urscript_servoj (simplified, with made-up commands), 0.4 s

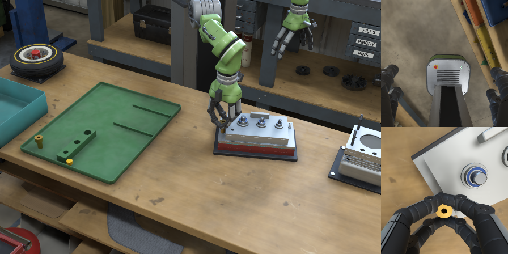R joints 22 29 15 59 134 128 89, 572 -395 90, 0 0 -100, 92 40 0, 0, tips 19 -4 146, 18 2 143, -18 4 146, -18 -5 146. L joints -26 -36 77 68 125 141 -118, 385 47 134, 0 0 -100, 0 -100 0, 126, tips 18 74 147, 18 -74 147, -18 -74 147, -18 74 147. Torso joints 791. Base. Camera 1543 -1165 984, -67 45 -60, 54 84 2
right: servoj([0.3836, 0.5056, 0.2556, 1.0231, 2.3417, 2.2365, 1.5498])
right: rq_move(255)
right: set_thumb([0.019, -0.004, 0.146])
right: set_index([0.018, 0.002, 0.143])
right: set_middle([-0.018, 0.004, 0.146])
right: set_ring([-0.018, -0.005, 0.146])
left: servoj([-0.4593, -0.6259, 1.3490, 1.1880, 2.1851, 2.4636, -2.0677])
left: rq_move(0)
left: set_thumb([0.018, 0.074, 0.147])
left: set_index([0.018, -0.074, 0.147])
left: set_middle([-0.018, -0.074, 0.147])
left: set_ring([-0.018, 0.074, 0.147])
set_torso([0.791])
set_base([0.000, 0.000, 0.0000])

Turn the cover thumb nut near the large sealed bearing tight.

right: servoj([0.3901, 0.5241, 0.1830, 1.1020, 2.3221, 2.2682, 2.4854])
right: rq_move(254)
right: set_thumb([0.018, 0.026, 0.124])
right: set_index([0.018, -0.033, 0.116])
right: set_middle([-0.018, -0.037, 0.112])
right: set_ring([-0.018, 0.036, 0.113])
left: servoj([-0.4623, -0.6299, 1.3506, 1.1916, 2.1835, 2.4645, -2.0658])
set_base([0.000, 0.000, -0.0003])
